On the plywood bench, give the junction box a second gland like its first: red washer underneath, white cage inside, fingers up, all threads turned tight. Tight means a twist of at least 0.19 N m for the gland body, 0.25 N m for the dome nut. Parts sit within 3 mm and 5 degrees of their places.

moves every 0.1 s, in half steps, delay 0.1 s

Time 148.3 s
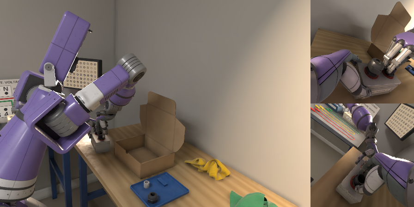C517 R434631532500600500436500577032t516522624i524571625m506568625r490543556e480533468 L424643551538554425410501456070t515496624i523411626m506411625r490457555e312607561

R506502500500410500500
R500500500500396500500r500499503
R499500499500386500500r500497506
R500500500500384500500t499500500r500497507
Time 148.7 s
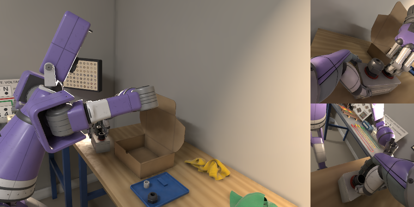C517 R434631532500600500403500525034t516522624i524571625m506571625r490543557e492561467 L424643551538554425410501456070t515496624i523411626m506411625r490457555e312607561

R500500500499384499500r500499506
R499500501499384499500r500500504
R497500500499384499500
R499502501499386499500e436530572
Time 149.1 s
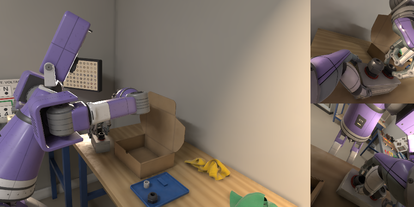C517 R434631532499600501416500446034t515522624i524571625m506571625r490540565e483569483 L424643551537554425410501456070t515496624i523411626m506411625r490457555e312607561

R500502500500384497500r500500501
R500502500501384496500
R501500501501384496500
R501500501500382497500 Li500514500
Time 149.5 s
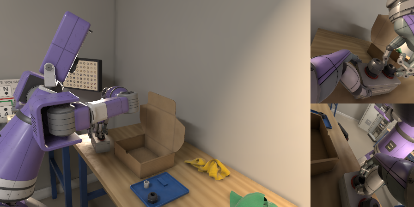C517 R434631531499600500480500402034t515522624i524571625m506571625r490540566e472573495 L424643551537554425410501456070t515496624i523411626m506411625r490457555e312607561

R500500500501384499500
R500500500501384499500
R500500500501386499500
R500500500500384500500t500501500i500498500
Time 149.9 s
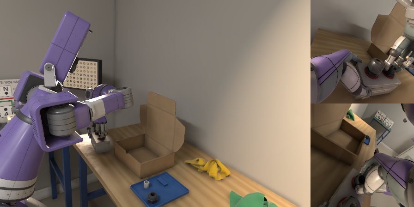C517 R434631532499600500559500419034t515522624i524571625m506571625r490540566e466569500 L424643551538554425410500456070t515496624i524411626m506411625r490457555e312608561

R500500500500388500500t500505500i500495500m500496500e521492484
R500500500500386500500i500495500e536506474
R500500500500386500500t500499500i500495500m500496500e546510464
R500500500500390500500i500495500m500496501
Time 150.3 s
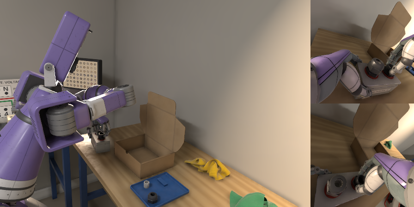C517 R434631532500600500599500489028t515525624i524567625m506568625r490540566e470566497 L424643551538554425410500456070t515496624i524411626m506411625r490457555e312608561

R501500499500422500500t499499500i500500499m500496501
R499502499500464500500i500501500m500495500
R499500501t500508499i499495499m500498499r500500499
R499500501500504500500t501515497i499490498m500495497r500500497
